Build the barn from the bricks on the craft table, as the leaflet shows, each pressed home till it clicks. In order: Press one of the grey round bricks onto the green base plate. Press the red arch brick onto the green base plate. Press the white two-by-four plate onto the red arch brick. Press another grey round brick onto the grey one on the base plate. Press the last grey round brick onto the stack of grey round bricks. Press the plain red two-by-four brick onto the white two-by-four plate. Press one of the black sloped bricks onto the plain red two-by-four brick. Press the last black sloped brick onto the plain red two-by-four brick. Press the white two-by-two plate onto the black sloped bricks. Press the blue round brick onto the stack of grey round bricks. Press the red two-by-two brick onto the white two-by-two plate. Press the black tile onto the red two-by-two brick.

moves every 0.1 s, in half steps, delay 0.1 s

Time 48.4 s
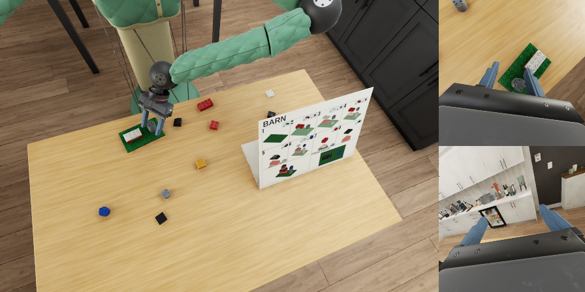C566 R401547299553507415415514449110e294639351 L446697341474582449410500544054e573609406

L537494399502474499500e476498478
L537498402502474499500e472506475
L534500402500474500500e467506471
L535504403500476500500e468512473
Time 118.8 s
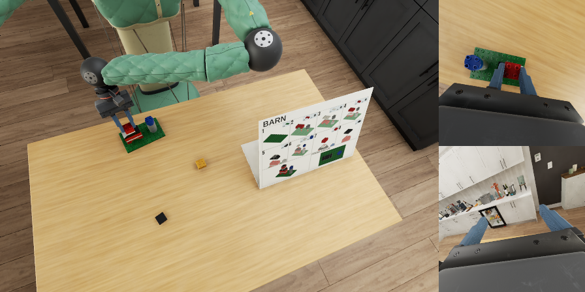C566 R401547299553507415415514449110e294639351 L425694348525587458414500449031e535624383

hold
L501496502
L501494502
L501492502
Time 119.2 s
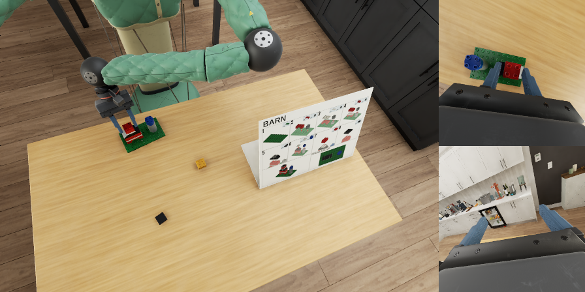C566 R401547299553507415415514449110e294639351 L425694348525587458414500449045e535624383

L501484504
L502472499
L512462478500498500500
L525460450499496498509e510472501
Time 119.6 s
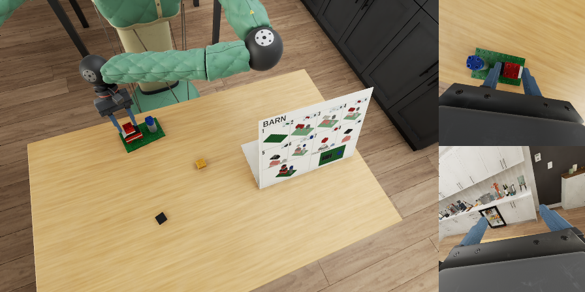C566 R401547299553507415415514449110e294639351 L426691348525587458414500449045e535622383

L537476426497496499500e511474502
L544494409496496498500
L547506403496494498500
L545510401496494498500
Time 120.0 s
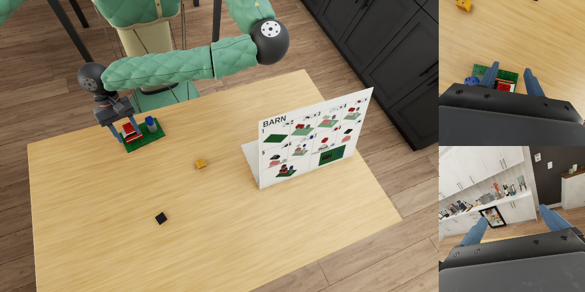C566 R401547299553507415415514449110e294639351 L434688328528586457416500446054e538617383

L545512401494496499500
L545514401493496497500e491506497
L547516403495496496500e487506494
L545518404496496498500e480508491
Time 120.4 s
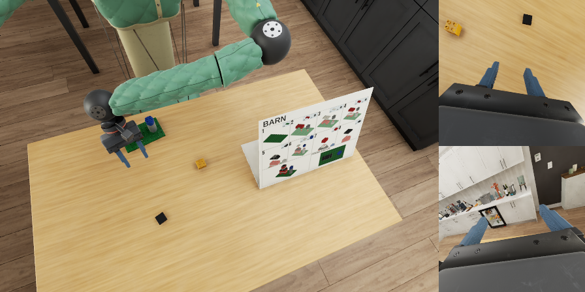C566 R401547299553507415415514449110e294639351 L442691310531584456418500443054e538617383

L545520404494496499500
L545520404494496499500
L546524406496496498500
L541526413496496498500
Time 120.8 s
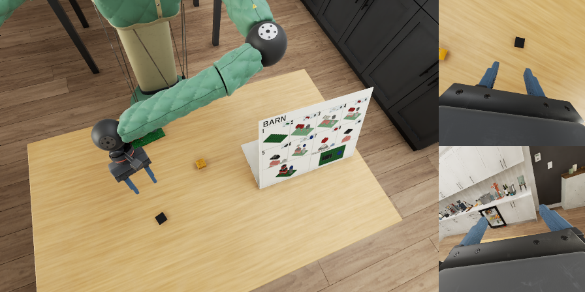C566 R401547299553507415415514449110e294639351 L451696289533583455420500441054e534620382

L532524432
L525524450497498499500
L516520470
L509516485497500499500
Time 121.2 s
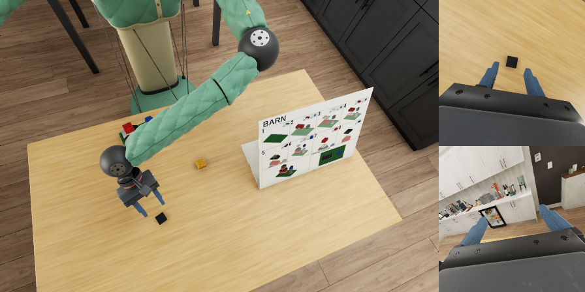C566 R401547299553507415415514449110e294639351 L457701276535582455421500439054e530624381

L504506495
hold
hold
hold
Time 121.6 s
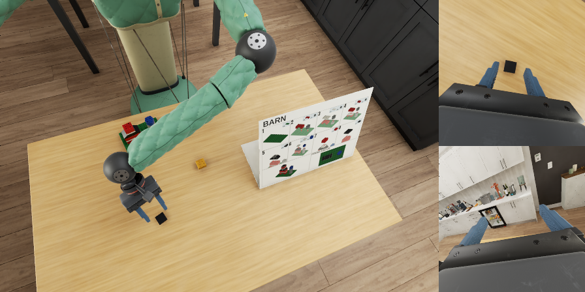C566 R401547299553507415415514449110e294639351 L457703274535582454421500439054e530624381

L504508499
L507520496
L509534492e474526493
L511542488e472528494
L512538490
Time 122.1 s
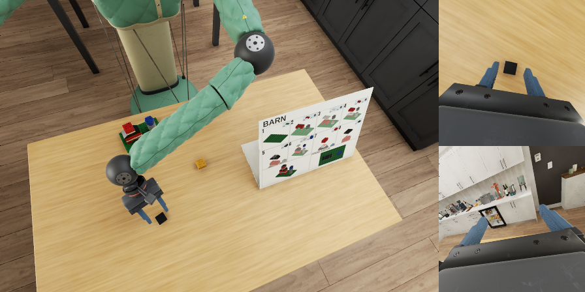C566 R401547299553507415415514449110e294639351 L459710272535582454421500439054e528627380

L510530493500500500490
L505514497
L503504501
L501498502
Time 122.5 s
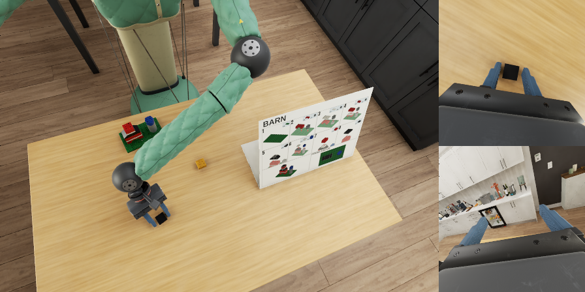C566 R401547299553507415415514449110e294639351 L460714270535582455421500439044e527630381

L501498502500500500476
hold
hold
hold
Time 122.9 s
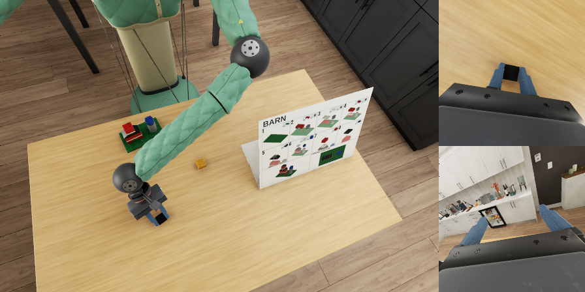C566 R401547299553507415415514449110e294639351 L460715270535582455421500439031e527630381

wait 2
L499484506
L496470512
L486452533
L476444559500502500500
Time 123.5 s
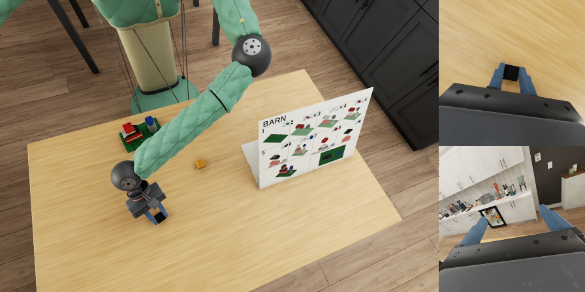C566 R401547299553507415415514449110e294639351 L459710273535582455421500439031e529627381

L464442581500504500500
L457448595500504500500e520480506
L456454600500504500500e518482505
L454456602500504500500e511482502
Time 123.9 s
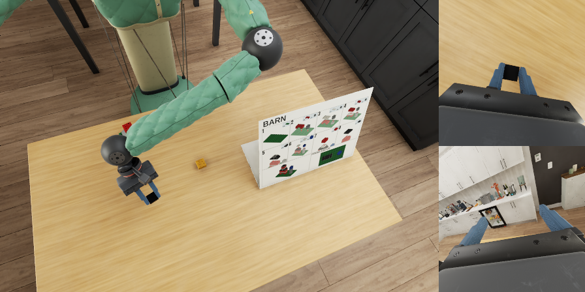C566 R401547299553507415415514449110e294639351 L451699291534581453419500442031e536621383

L452460603500504500500e508486502
L452460603502504499500
L453462604503504501500
L450462607503506501500
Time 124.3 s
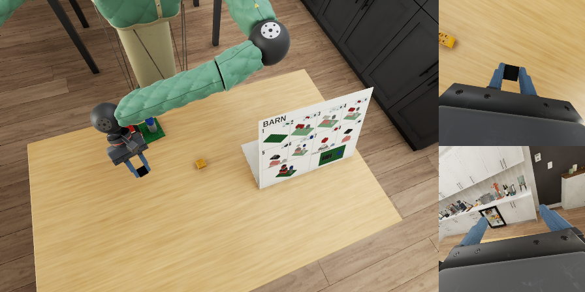C566 R401547299553507415415514449110e294639351 L442692312532582452417500444031e538618383

L452466605e492494495
L452470605500504500500e483496492
L450472607500504500500e479498490
L455478599500504500500
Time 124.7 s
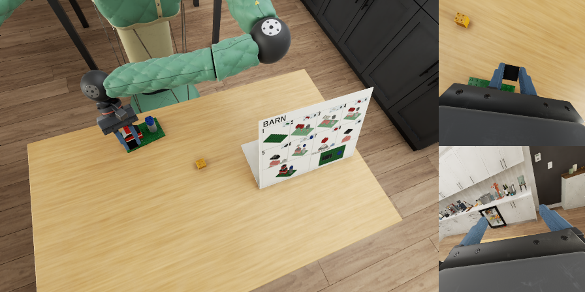C566 R401547299553507415415514449110e294639351 L431685336530582451415500447031e537616383

L463488582
L471498562502502499500
L483506540
L491510523
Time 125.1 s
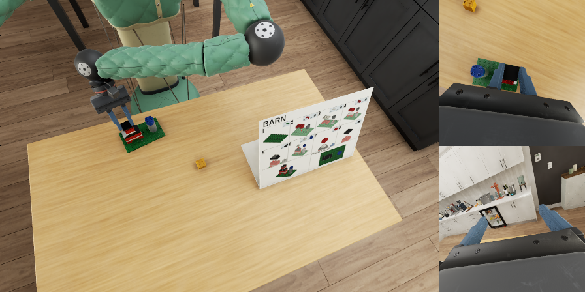C566 R401547299553507415415514449110e294639351 L426685347530582451414500449031e533618381

L498510511
hold
hold
hold
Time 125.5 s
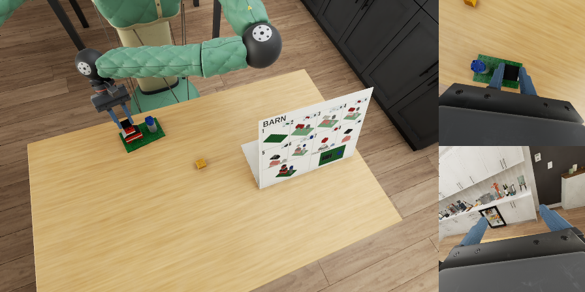C566 R401547299553507415415514449110e294639351 L426687347530582451414500448031e533619381

hold
L501498502
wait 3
L501504502498502501500
L502510499
L502512499
L501508502
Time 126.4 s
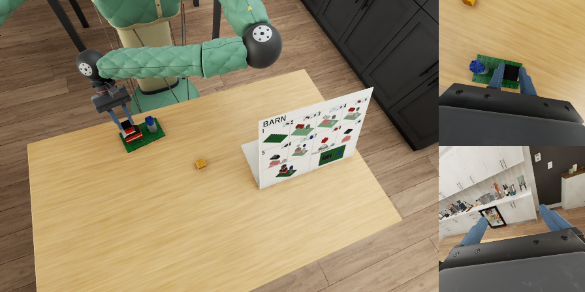C566 R401547299553507415415514449110e294639351 L426689347529582450414500449031e533620381

L499508503
L499508503
L499512503
L501518502
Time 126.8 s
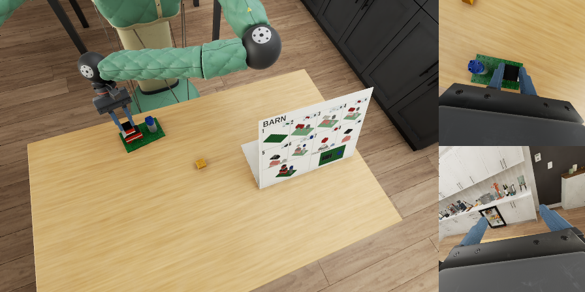C566 R401547299553507415415514449110e294639351 L426690347529581450414500449031e533621381

L501522502
hold
L501514502e500504500
L501508502
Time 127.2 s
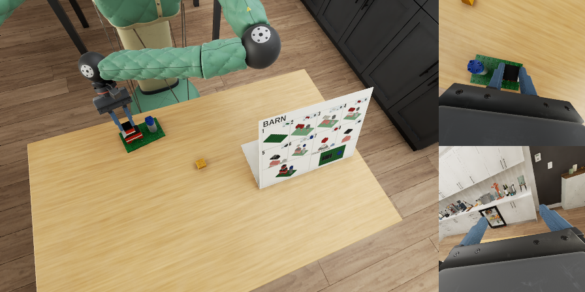C566 R401547299553507415415514449110e294639351 L426690347530581449414499449031e532620381

L501506502
hold
hold
hold
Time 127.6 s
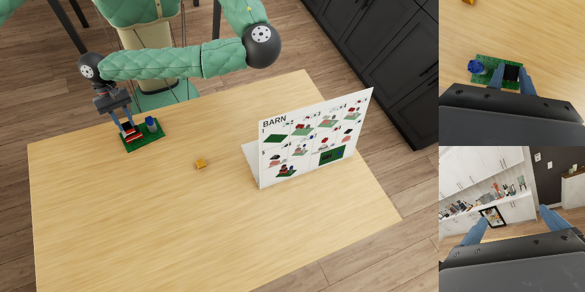C566 R401547299553507415415514449110e294639351 L426690347529581450414500449031e532620381

hold
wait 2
L501516502
L501524502
L501528502
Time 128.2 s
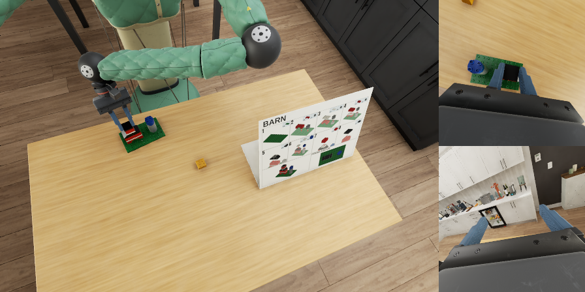C566 R401547299553507415415514449110e294639351 L426690347530581449414499449031e532620381

hold
L501516502
L501506502
L501502502
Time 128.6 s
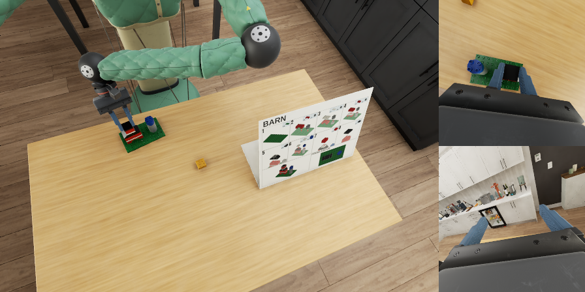C566 R401547299553507415415514449110e294640351 L426690347530581449414500449031e532620381

hold
hold
hold
L501500502500500500514
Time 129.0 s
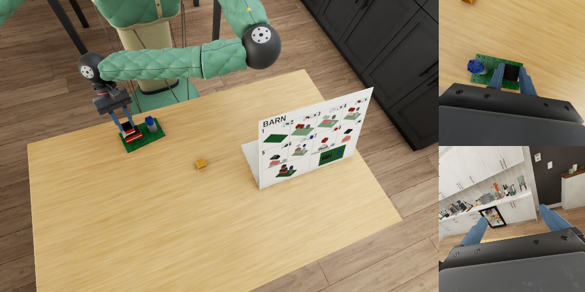C566 R401547299553507415415514449110e294639350 L426690347530581450414500449031e532620381

L501498502
L501496502
L501494502
L501486504
L501480504500500500490
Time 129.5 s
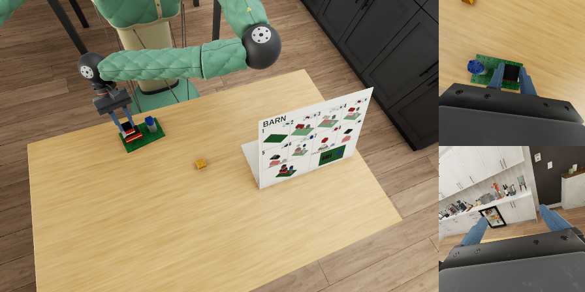C566 R401547299553507415415514449110e295639350 L426689347529582450414500449041e533620381

L501478504500500500460
L501482504
hold
hold
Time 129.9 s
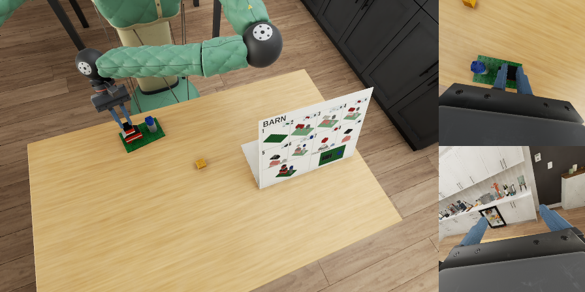C566 R401547299553507415415514449110e294639350 L426686347529582450414500449000e533618381

L501506502
L501512502
L499520503
L501524504
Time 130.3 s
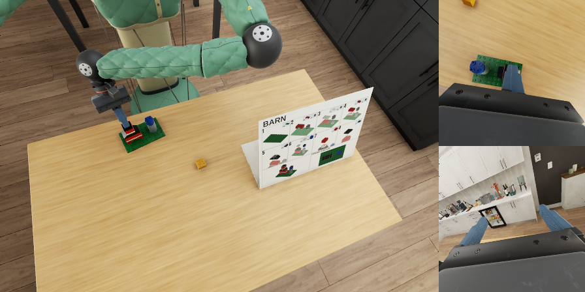C566 R401547299553507415415514449110e295639350 L426688347530581450414500449000e533620381

L501528504
L501534502
L501536502
hold
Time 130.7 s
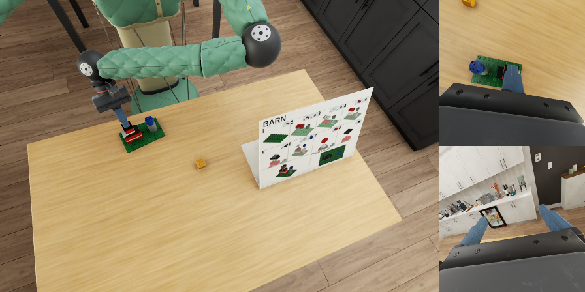C566 R402547300553507415415514449110e294639351 L426688347530580448414499449000e532620381

L501526502
L501514502
L501504502e507502503
L501498502e507500503
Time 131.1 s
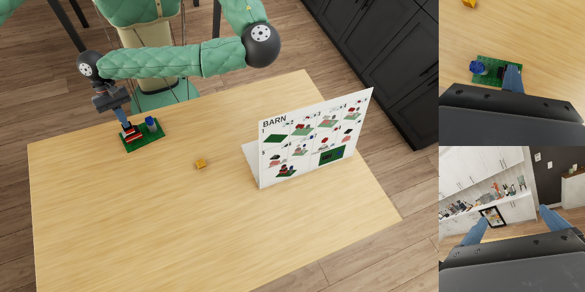C566 R401548299553508415415514449110e294640351 L426688347530581449414500449000e532619381

Le504502502
L501496504
hold
hold
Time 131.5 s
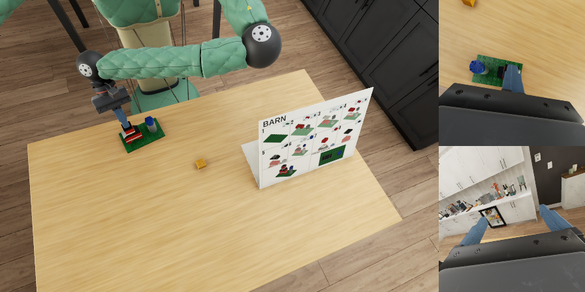C566 R401547299553507415415514449110e294639351 L426688347530581450414500449000e532619381

hold
hold
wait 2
L501500502
L501514502
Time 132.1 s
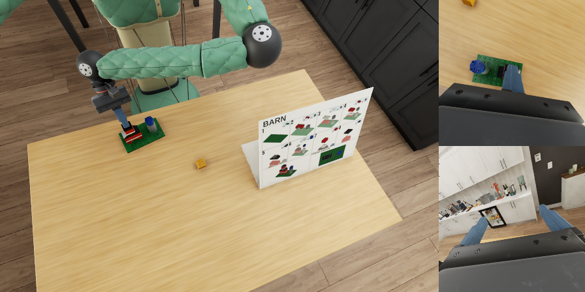C566 R401547299553507415415514449110e294639351 L426688347529582450414500449000e533619381

L502528503
L502538503
L502546503
L502550503
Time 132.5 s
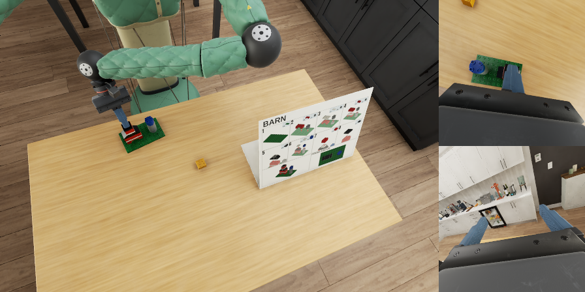C566 R402547300553507415415514449110e294639351 L426688347530580448414499449000e532620381

hold
R502500499 L502500499500500500500
hold
hold
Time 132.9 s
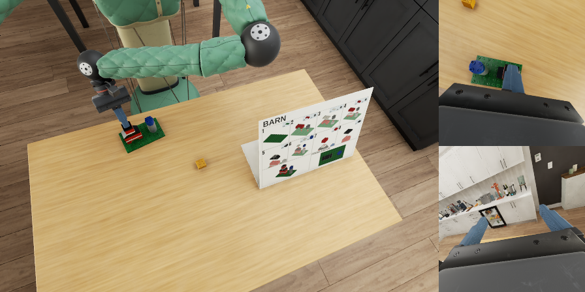C566 R401548298553508415415514449110e294640351 L426688346531579446414499449000e531619381

R502488511
hold
L500500507
L501498504
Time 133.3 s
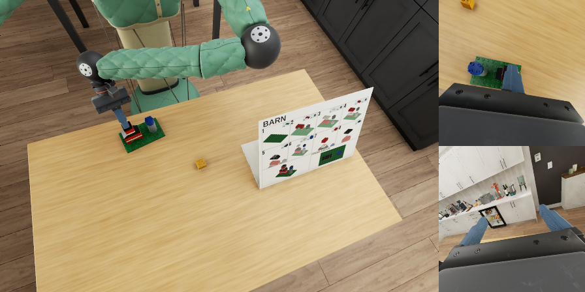C566 R401547299553507415415514449110e294639351 L426688346530579447414499449000e532620381

hold
L501496502
L499492503
L499488503500500500540
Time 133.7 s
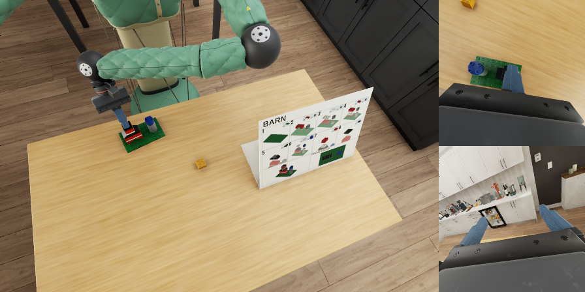C566 R401547299553507415415514449110e294639351 L426688346530580448414499449000e532619381

L501488504503500501540
L502492506504500502540
L502496506507500503540
L500496507507500503525
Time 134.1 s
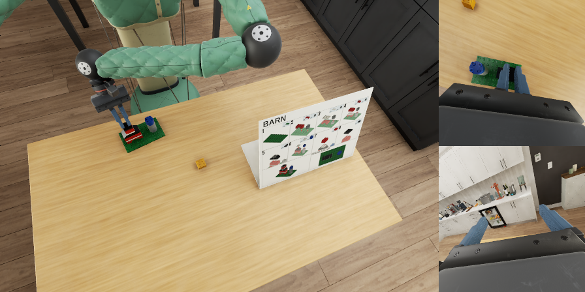C566 R401547299553507415415514449110e294639351 L426687347530581449414499449034e533619381

hold
hold
L501498502
hold
hold
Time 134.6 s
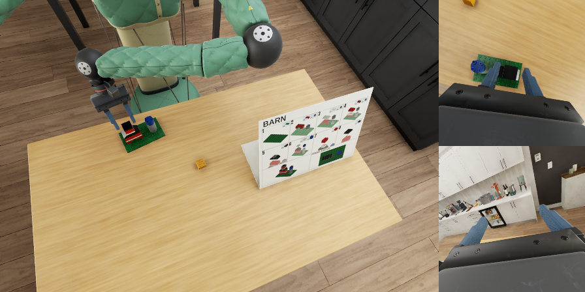C566 R401547299553507415415514449110e294639351 L426686347529582451414500449048e533620381

hold
L501506504
L501512504
L501514504
L501508504
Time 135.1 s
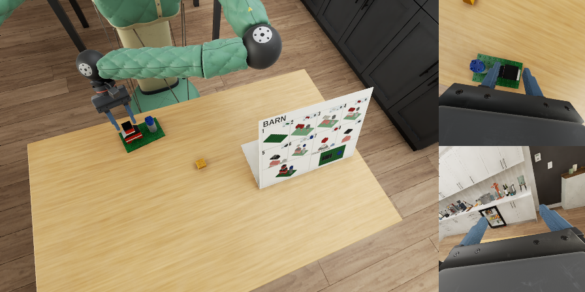C566 R401547299553507415415514449110e294639351 L426689347529582451414500449048e533621381

L501504504
hold
L501498502500500500496
hold
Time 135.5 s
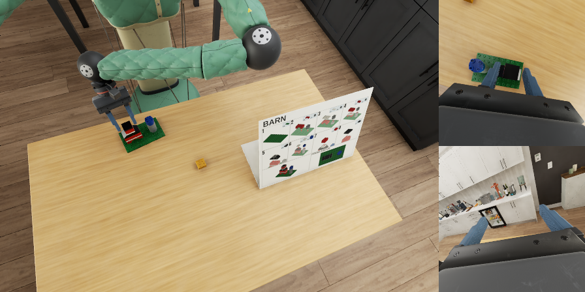C566 R401547299553507415415514449110e294639351 L426689348529582451414500449048e533621381

L501498502
hold
L501498504498500501475
hold
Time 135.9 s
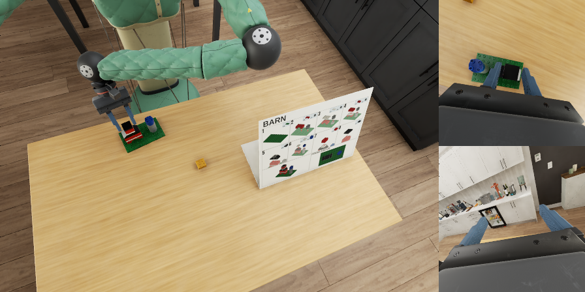C566 R401547299553507415415514449110e294639351 L426689348529582451414500449031e533621382

hold
L501498502
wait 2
L501496502
L501492502
L499490503
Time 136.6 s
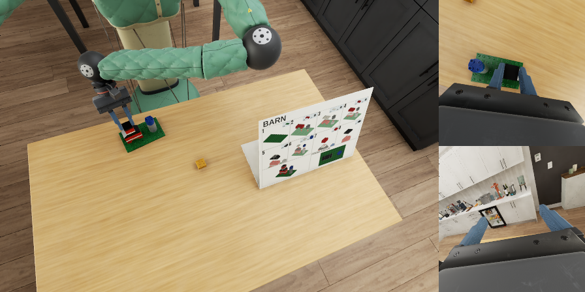C566 R401547299553507415415514449110e294639351 L426689347529582451414500449031e533621382

hold
L499494503
hold
hold
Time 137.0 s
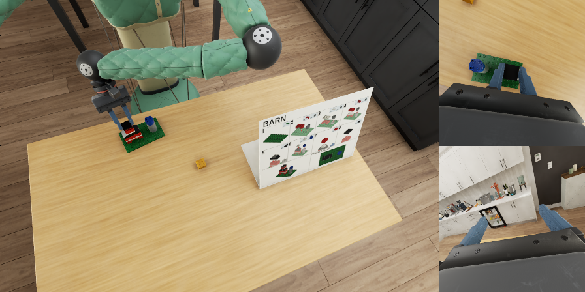C566 R401547299553507415415514449110e294639351 L426688347529582451414500449031e533621381

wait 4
L501498502
L501500502
L501502502
L499504503
L499506503
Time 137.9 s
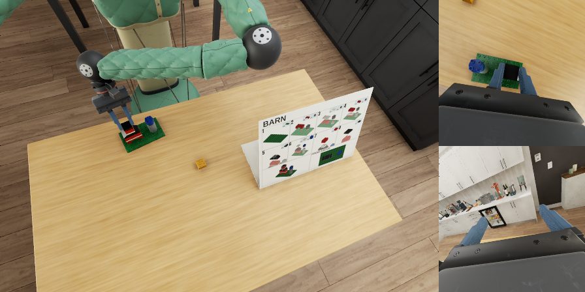C566 R401547299553507415415514449110e294639351 L426689347529582451414500449031e533621381

L501510502
L501514502
L501518502502500499500
L501518502
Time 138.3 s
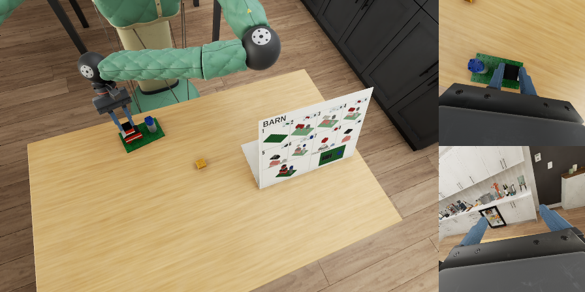C566 R401547299553507415415514449110e294639351 L425690347529582450414499449031e532622381

hold
L501510502e503502501
L502500503
hold
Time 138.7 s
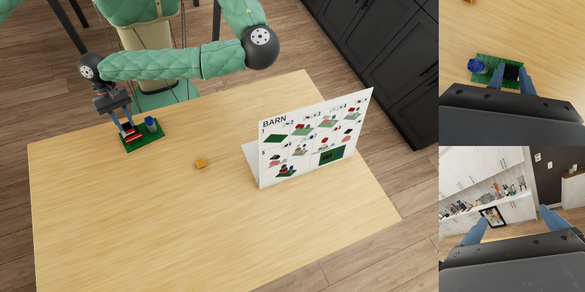C566 R401547299553507415415514449110e294639351 L425691347530582450414500449031e532621381

hold
hold
hold
L502496503500500500500
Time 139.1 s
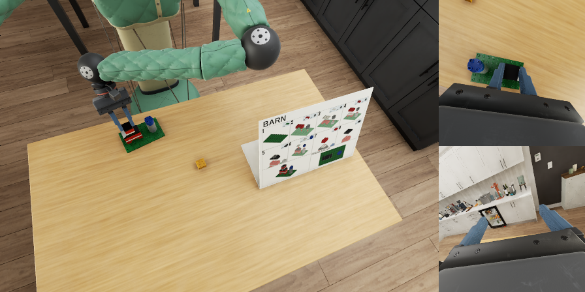C566 R401547299553507415415514449110e294639351 L425691347529582451414500449031e532621381

hold
hold
L499496503
L499496503500500500514
hold
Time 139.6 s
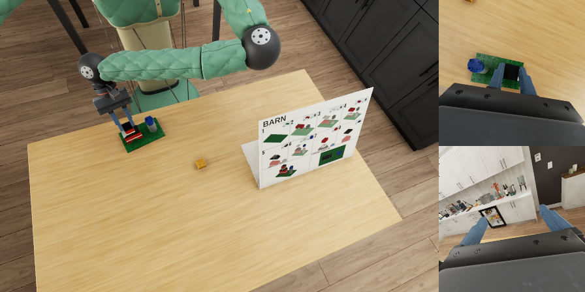C566 R401547299553507415415514449110e294639351 L425691347529582451414500449041e532621381

L501498502
hold
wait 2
L501494502
L502486503
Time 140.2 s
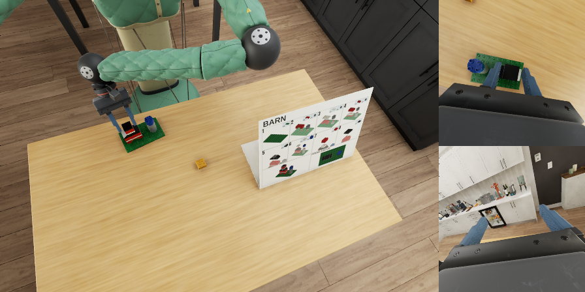C566 R401547299553507415415514449110e294639351 L426691347529582451414500449045e532621381

L501474504
L504452509
L505430516500500500540e508450497
L512416530500500500540e512408497
